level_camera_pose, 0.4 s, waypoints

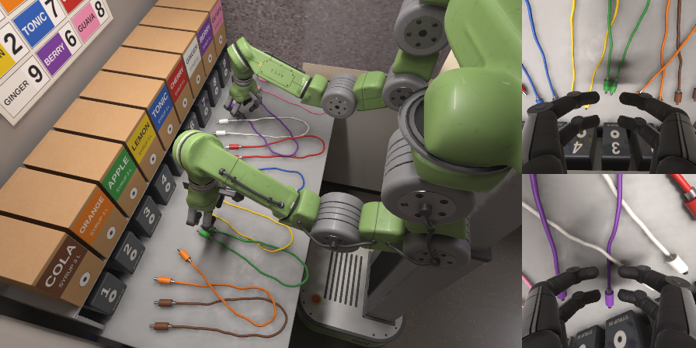R -97 827 836, -8 99 10, -77 0 -64, 23, tips 18 -20 130, 18 19 131, -18 20 131, -18 -19 131. L -161 723 381, -10 99 3, -28 0 -96, 24, tips 18 20 131, 18 -20 131, -18 -20 131, -18 20 131. Base. Camera 1721, -3 83 56, 100 4 0
R476707459492599510423500436023t500500500i500500500m500500500r500500500 L460681345490599503472500404024t500500500i500500500m500500500r500500500 B500500500

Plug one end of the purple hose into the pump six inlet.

R470714467491599511423500436024t500499500 L460681345490599503472500404025t500501500i500501500m500501500r500499499 B499500500
